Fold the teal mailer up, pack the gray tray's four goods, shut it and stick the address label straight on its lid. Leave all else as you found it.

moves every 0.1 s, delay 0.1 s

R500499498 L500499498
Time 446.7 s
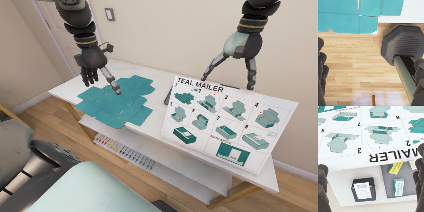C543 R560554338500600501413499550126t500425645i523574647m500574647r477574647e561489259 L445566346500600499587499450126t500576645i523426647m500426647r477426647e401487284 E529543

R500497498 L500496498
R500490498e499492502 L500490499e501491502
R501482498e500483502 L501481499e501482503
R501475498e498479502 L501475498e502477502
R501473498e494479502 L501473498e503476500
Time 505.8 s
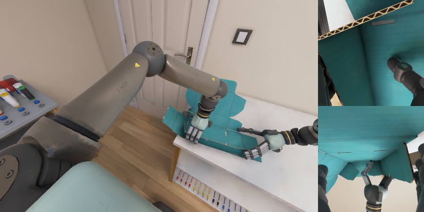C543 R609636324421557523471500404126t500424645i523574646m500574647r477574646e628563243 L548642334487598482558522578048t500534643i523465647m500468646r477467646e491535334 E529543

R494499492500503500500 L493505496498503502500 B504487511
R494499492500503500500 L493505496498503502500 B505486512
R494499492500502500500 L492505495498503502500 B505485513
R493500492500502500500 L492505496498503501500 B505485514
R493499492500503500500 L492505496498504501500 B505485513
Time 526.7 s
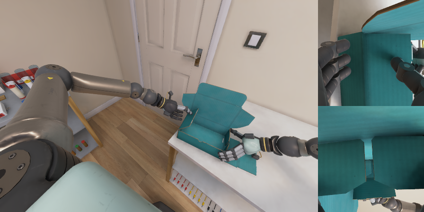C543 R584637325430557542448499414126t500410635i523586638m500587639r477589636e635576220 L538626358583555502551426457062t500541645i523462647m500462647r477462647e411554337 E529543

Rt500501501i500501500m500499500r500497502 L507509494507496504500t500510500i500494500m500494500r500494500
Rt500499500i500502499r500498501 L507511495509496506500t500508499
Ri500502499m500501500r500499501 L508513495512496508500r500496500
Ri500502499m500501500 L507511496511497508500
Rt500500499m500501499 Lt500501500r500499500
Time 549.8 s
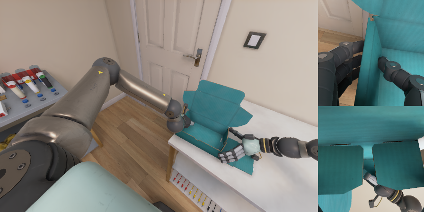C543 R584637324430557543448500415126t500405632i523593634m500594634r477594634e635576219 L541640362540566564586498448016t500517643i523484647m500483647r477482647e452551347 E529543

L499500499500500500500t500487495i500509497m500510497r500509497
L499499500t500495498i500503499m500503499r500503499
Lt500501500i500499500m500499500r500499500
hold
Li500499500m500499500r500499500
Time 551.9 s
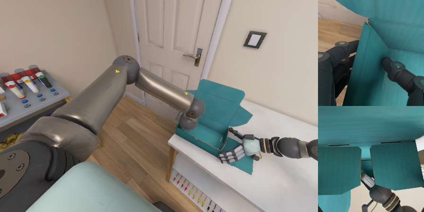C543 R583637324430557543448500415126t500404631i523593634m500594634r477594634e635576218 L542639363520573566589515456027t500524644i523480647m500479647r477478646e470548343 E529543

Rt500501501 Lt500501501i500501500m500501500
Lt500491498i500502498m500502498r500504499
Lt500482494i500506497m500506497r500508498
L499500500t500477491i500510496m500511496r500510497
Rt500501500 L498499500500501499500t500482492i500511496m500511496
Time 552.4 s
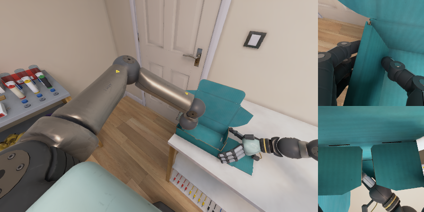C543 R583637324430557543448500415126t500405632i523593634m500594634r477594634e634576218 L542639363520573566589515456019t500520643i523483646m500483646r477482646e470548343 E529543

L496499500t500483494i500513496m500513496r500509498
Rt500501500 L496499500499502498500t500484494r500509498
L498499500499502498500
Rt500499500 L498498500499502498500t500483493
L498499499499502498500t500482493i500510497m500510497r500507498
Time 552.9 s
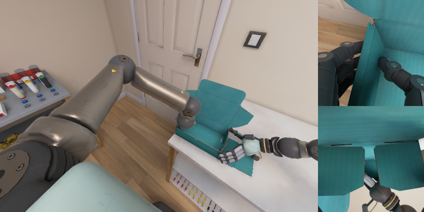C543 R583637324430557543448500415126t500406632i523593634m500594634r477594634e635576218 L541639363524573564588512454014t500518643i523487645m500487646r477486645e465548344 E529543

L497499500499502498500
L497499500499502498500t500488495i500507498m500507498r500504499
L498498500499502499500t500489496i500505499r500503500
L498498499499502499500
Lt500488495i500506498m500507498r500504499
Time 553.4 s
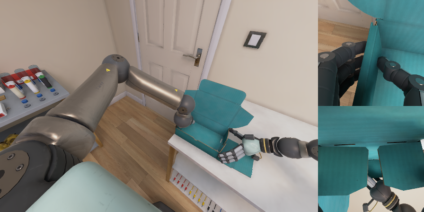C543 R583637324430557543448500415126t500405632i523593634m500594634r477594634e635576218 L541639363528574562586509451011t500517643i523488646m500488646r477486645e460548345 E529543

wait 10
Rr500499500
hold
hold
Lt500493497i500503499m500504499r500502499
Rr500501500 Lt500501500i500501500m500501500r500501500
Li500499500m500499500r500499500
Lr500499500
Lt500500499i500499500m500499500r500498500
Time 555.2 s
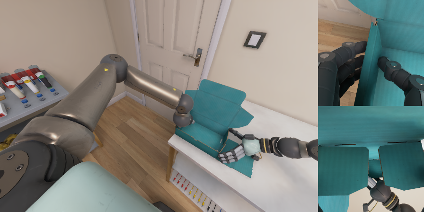C543 R583637324430557543448500415126t500405632i523593634m500594634r477594634e635576218 L541639363529574561586508450015t500519644i523487646m500486646r477485646e459548345 E529543

Lt500501500i500498500m500498500
hold
Lr500499500
L500500500499499501500i500497500m500497500r500498500
L501502500498498505500i500496500m500496500
L501503500497497508500r500498500
L502503500496496509500t500501500
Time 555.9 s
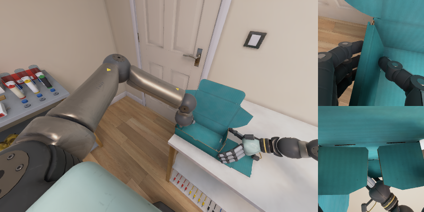C543 R583637324430557543448500415126t500405632i523593634m500594634r477594634e635576218 L541640363522577560587512452020t500520644i523483646m500482646r477482646e464547345 E529543

L501502500497497507500t500501501
L500500500
L499499500500499501500t500499500
Lt500495499i500502500m500502500r500501500
Lt500489496i500505499m500505499r500504499
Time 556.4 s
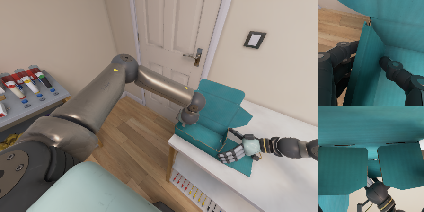C543 R583637324430557543448500415126t500405632i523593634m500594634r477594634e635576218 L542641363515580558587517454022t500521644i523482646m500481646r477481646e469547344 E529543

Lt500483493i500508497m500509497r500509497
Lt500481492i500510497m500510497r500511497
Lt500483493i500511497m500511497r500511497
hold
Lt500484493m500510497r500510497
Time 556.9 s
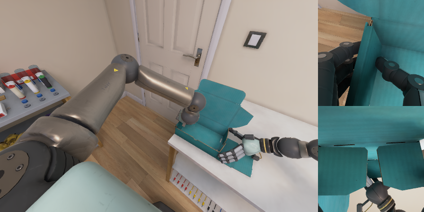C543 R583637324430557543448500415126t500405632i523593634m500594634r477594634e635576218 L541641363515580558587517454009t500514643i523487645m500487645r477486645e469547344 E529543

L499499499t500484493i500508497r500509497
Lt500486494i500506498m500507498r500507498
Lt500491496i500504499m500505499r500505499
hold
L499499499499501499500t500490496
L499499499498502498500r500506498
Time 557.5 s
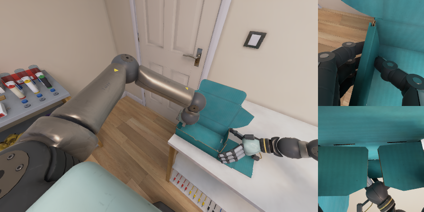C543 R583637324430557543448500415126t500405632i523593634m500594634r477594634e634576218 L541641363515580558587517454006t500512643i523489645m500489645r477488645e469547344 E529543

L498498500498502497500
Rr500499500 L498498500498503496500
hold
hold
hold
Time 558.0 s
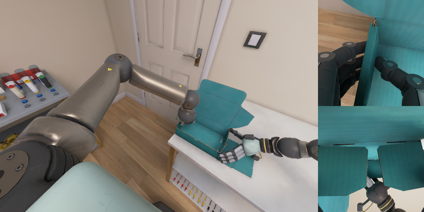C543 R583637324430557543448500415126t500405632i523593634m500594634r477594634e635576218 L541641363521581555586512450006t500513643i523490645m500489645r477488645e464547345 E529543

hold
L499505499502502495500
L498511500504504491500
L496512500505504491500t500488495i500505499m500506498r500506498
L496514500505504491500t500487494i500506498m500507497r500508497
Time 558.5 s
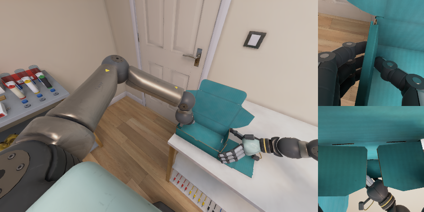C543 R583637324430557543448500415126t500405632i523593634m500594634r477593634e635576219 L542642364529576557585507448005t500512643i523489645m500489645r477488645e457550346 E529543

L497514500504504492500t500485493i500508497m500509497r500509497
L496514500504504492500t500485493
L497513500
Ri500501500
hold
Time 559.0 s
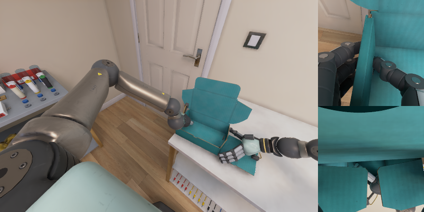C543 R583637324430557543448500415126t500405632i523593634m500594634r477593634e635576220 L542643365540569561583501445004t500509642i523487646m500488646r477489645e451553347 E529543

hold
hold
L499510499503502502500
Ri500499500 L500507498505501505500
L500504498505500506500
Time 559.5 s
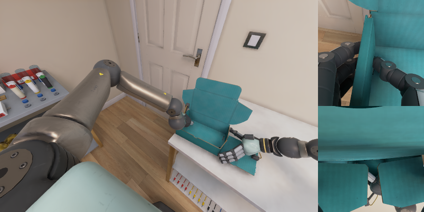C543 R584637324430557543448500415126t500405632i523594634m500594634r477593634e635576219 L542643364537569563583506445004t500509642i523487646m500488646r477489645e454553347 E529543

Rt500499499i500501499m500501499r500502499 L501501499505500506500
R501499498t500497497i500504498m500503498r500504498 L500500499504500504500
R503498496t500499499i500501499m500500499r500501499 Lt500488495i500509497m500508497r500507498
R504498495t500496497i500504498m500504498r500504498 Lt500492497i500507498m500506498r500505499
R505498493500501500500t500499498i500501499m500502499r500501499 Lt500495498i500505499m500504499r500503499
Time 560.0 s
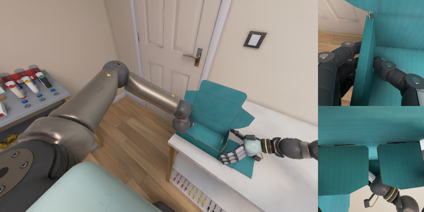C543 R585637323430557543448500415126t500403630i523595633m500595633r477595633e635576217 L543643364533568566583514445004t500510642i523487646m500488646r477489645e459553346 E529543

R508497488499506501500t500495495i500506496m500507496r500506496 Lt500498499i500502499m500501499r500501499
R512495482498510502500i500505497m500505497r500505497 Lt500499500i500500499m500501500r500500499
R515493478497513502500m500504497 L499500499t500500499m500500499
R515492478497514502500 L499496499500500499500t500499500m500501500
R509495486498509501500 L498478499498500496500t500500499i500501500m500500499r500500501
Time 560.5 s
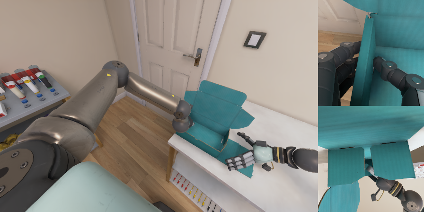C543 R592634314437557553433495426126t500399626i523602629m500602629r477602629e637574201 L542642364533568566583513445007t500511642i523486646m500487646r477488645e459553346 E529543

Rt500499499 L497458499495500493500t500501500i500499500m500499500r500498500
R498499500 L493450494495500493500t500506500i500495500m500494500r500495500
L490453489496500494500t500512502i500491501m500490501r500491500e479474498
L493470491t500514502r500491500
Lt500512502
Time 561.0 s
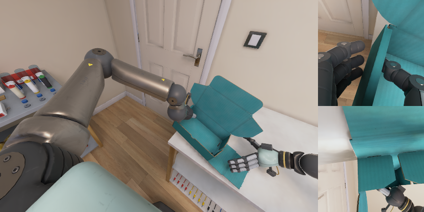C543 R593634313439557554431494428126t500398625i523602629m500602629r477602629e637574199 L540621361540569561583501445024t500521644i523480646m500479646r477478646e448542345 E529543

L499500499t500505501r500498500
Lt500501501r500501500
Li500499500
R499499499 Lt500499500
Rt500501501i500499501m500499501r500499501
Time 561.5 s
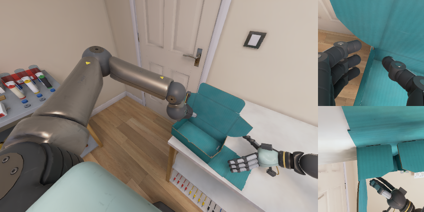C543 R593634313439557554431494428126t500398625i523602629m500602629r477602629e637574199 L540621361540569561583501445031t500526645i523477647m500477647r477477646e448541345 E529543

Rt500507507i500492506m500493506r500492506
Rt500516514i500482513m500483513r500482513
Rt500521516i500476515m500480513r500476515
Rt500522515i500479512m500478512r500479512
Ri500486507r500486507
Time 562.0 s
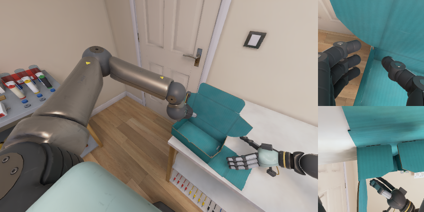C543 R593634313439557554431494428126t500415640i523581643m500582643r477581643e637574199 L540621361540569561583501445030t500525645i523477647m500477647r477477646e448542345 E529543

Rm500492504
hold
hold
R512499497502490491500 L502497491492488498500t500502500i500497500m500497500r500498500
R524498494504479482500 L505495482485476496500i500498500m500498500e547476494
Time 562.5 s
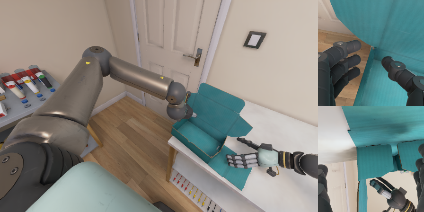C543 R595634312439560551435499424126t500424645i523574646m500574647r477574646e638573200 L540621359537571560587497450031t500525645i523477647m500477647r477476646e452541345 E529543

R530497493505474479500 L507493479482470496500t500505500i500495500m500495500r500495500e554461487
R530498491504474479500 L505493480482470496500t500502500i500498500m500498500r500498500e543459483
R528497492504475478500 L504493480482470496500t500504500i500496500m500496500r500496500e535463481
R527496493504475478500 L503494481482470496500t500502500i500499500m500499500r500499500e528467481
R527497492504474478500 L504495482482471496500t500505500i500495500m500495500r500495500e521475483
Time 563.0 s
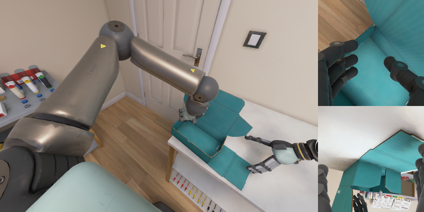C543 R611633308448580529482523404126t500425645i523574646m500574647r477574646e638562213 L542619348512588546598483507040t500530645i523472647m500472647r477472646e472520336 E529543

R527498492504474478500 L505496483482471496500t500502500i500499500m500499500r500499500e515485488
R527498492504474478500 L506497484482471496500t500504500i500496500m500496500r500496500e510496495
R527498492504475478500 L507498484482471495500t500501500i500499500m500499500r500499500e507498497
R526498492504475478500e498480507 L507499485482471495500t500505500i500495500m500495500r500495500e503503500
R526499491504475478500e499479502 L506499486482472496500t500502500i500498500m500498500r500498500e499510505
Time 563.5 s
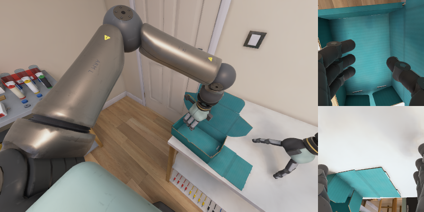C543 R627633303473595516538526411126t500425645i523574646m500574647r477574646e637551219 L546617339501598518577488562047t500533645i523468647m500468647r477468646e477516333 E529543

R527498491505475478500e500482496 L506499485481471496500t500505500i500496500m500495500r500495500
R527499491505475479500e501490492 L505499486483473496500t500507500i500493500m500493500r500493500
R527499491504475479500 L503500492490484497500t500508500i500492500m500493500r500493500
R524499491504476480500 L500500497i500494500
R514498495503485487500 Lm500497500r500497500
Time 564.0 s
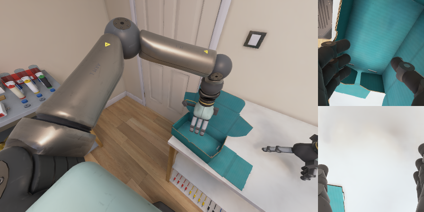C543 R643633298504598519581508442126t500425645i523574646m500574647r477574646e638545213 L549618333503600495549503587063t500541645i523460647m500461647r477461646e475522336 E529543

R504499498 L498499499500500500500
hold
hold
hold
hold
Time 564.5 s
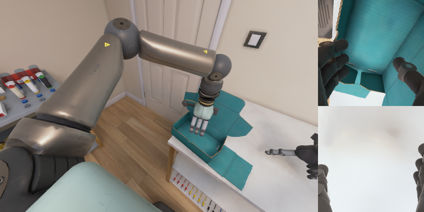C543 R644633298507598520584505445126t500425645i523574646m500574647r477574646e638545212 L549618333503600495549503587066t500542645i523459647m500459647r477459646e474522336 E529543

B499503497
B498513489
B496527477
B494541465
L495499501 B493551457
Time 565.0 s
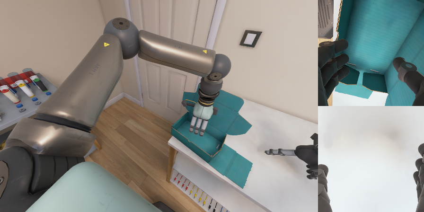C543 R643634298507598520584505445126t500425645i523574646m500574647r477574646e636545213 L548618334503600495549503587066t500543645i523459647m500459647r477459646e472522337 E529543

B492557452
B492559450
B493557450
B494550456
B494542463
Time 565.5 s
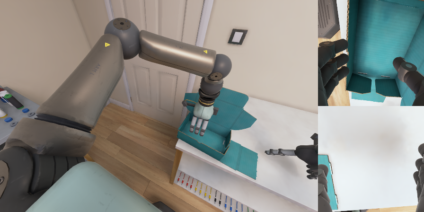C543 R644633298507598520584505445126t500425645i523574646m500574647r477574646e639545212 L549618333503600495549503587066t500543645i523459647m500459647r477459646e476522336 E529543

B495530474
B498516486
hold
hold
hold
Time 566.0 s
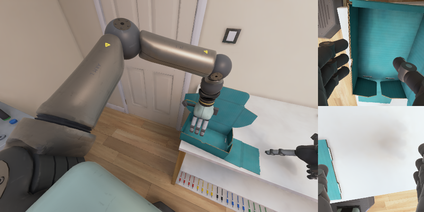C543 R644633298507598520584505445126t500425645i523574646m500574647r477574646e638545212 L549618333503600495549503587066t500543645i523459647m500459647r477459646e475522336 E529543

hold
hold
hold
hold
hold
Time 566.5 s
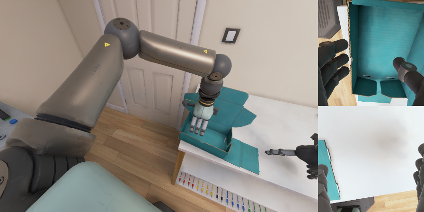C543 R644633298507598520584505445126t500425645i523574646m500574647r477574646e638545212 L549617333503600495549503587066t500543645i523459647m500459647r477459646e475522336 E529543

hold
hold
R501512502496497497500 L501504506t500503500i500497500m500497500r500497500
R503524504493494494500 L504510513t500502500i500498500m500498500r500498500
R502519504494495495500 L507515517500499500500t500505500i500495500m500495500r500495500
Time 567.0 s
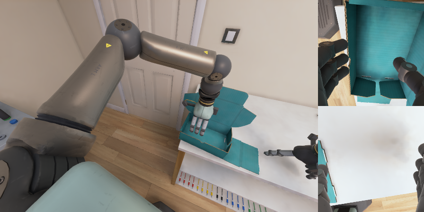C543 R645639299510598515586499449126t500425645i523574646m500574647r477574646e637546218 L550620336503600495549503587069t500544645i523458647m500458647r477458646e476524337 E529543

L507519516t500502500i500499500m500499500r500499500
L504530509t500503500i500497500m500497500r500497500
R499498498 L501540503t500502500
L498540501
L499533501
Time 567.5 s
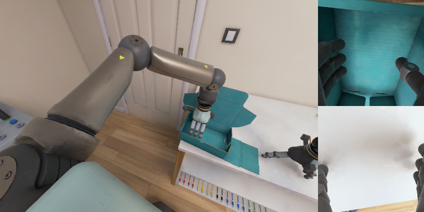C543 R645640299512598513587496451126t500425645i523574646m500574647r477574646e637547220 L552637341503600495549503587075t500547645i523455647m500455647r477455646e481535338 E529543

L499526501
L499520499
L498510499
L498507499
Lt500501500
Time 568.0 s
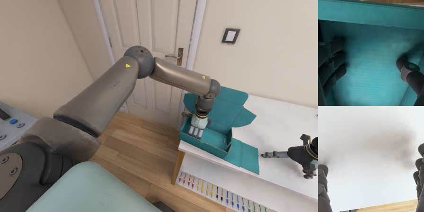C543 R646640299512598514587496450126t500425645i523574646m500574647r477574646e637547220 L553644341503600496549502587076t500548645i523454646m500454647r477454646e483539339 E529543

Li500499501
hold
Lt500501501
hold
R499499501
Lt500502501
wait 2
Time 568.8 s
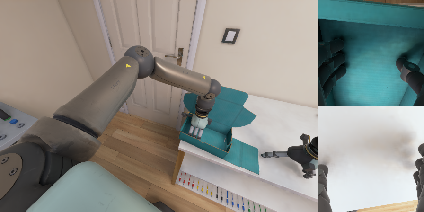C543 R646640300512598513587496451126t500425645i523574646m500574647r477574646e637547221 L553644342503600496549502587076t500547645i523454646m500454647r477454646e483539339 E529543

R499502500 Li500499502
R499507500
R499508500
R499505500 Lt500503500
R498502501
R496501502
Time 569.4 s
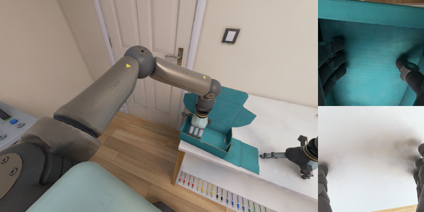C543 R645643300512598514587497451126t500424645i523574646m500574647r477574646e637548221 L553644342503600496549502587075t500547645i523454647m500454647r477454646e483539339 E529543

R495500503 Li500499501
R494500503
R494501503
R493501503t500499499 Lt500504500
R493501504 Li500498501
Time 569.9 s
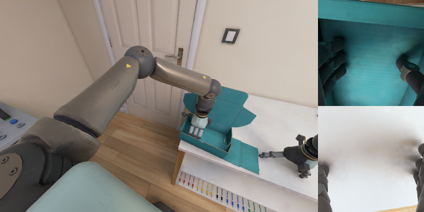C543 R644643301511598514587497450126t500427646i523574646m500574647r477574646e637548222 L553644342502600496549502587076t500547645i523454647m500454647r477454646e483539339 E529543

R492501504t500495498
Rt500493497 L499507499
R494502503t500490496
Rt500488495 Li500498500
Rt500486494
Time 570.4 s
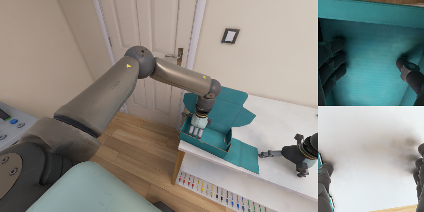C543 R642642302511598514587498450124t500432647i523574646m500574647r477574646e637548223 L553644342502600496549503587076t500548645i523454647m500454647r477454646e483539339 E529543

Rt500485494
R496502502t500483493 L499508499i500497501
R496502502t500482492 L499509499
R495497502t500482492 Lt500504499
R493487503t500482491 L499510499
